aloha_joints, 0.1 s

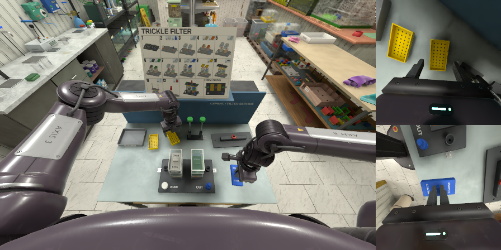R joints 89 64 -111 135 -74 -16 75, 301 -223 151, 1 0 -100, 99 -11 1, 7. L joints 89 11 -122 68 -59 5 -4, 569 96 82, 9 5 -99, 45 -89 0, 74. Torso joints 871. Base. Head 0 52. Camera 132 -2 724, 61 0 -79, 0 -100 0
[1.550, 0.200, -2.130, 1.179, -1.027, 0.079, -0.068, 0.67, 1.549, 1.118, -1.933, 2.363, -1.299, -0.284, 1.318, 0.06, 0.871, 0.000, 0.000, 0.000, 0.000, 0.909]

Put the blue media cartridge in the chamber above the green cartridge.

[1.548, 0.200, -2.131, 1.178, -1.024, 0.077, -0.068, 0.67, 1.713, 0.902, -1.983, 2.356, -1.291, -0.155, 1.499, 0.00, 0.873, 0.000, 0.000, 0.000, -0.002, 0.909]
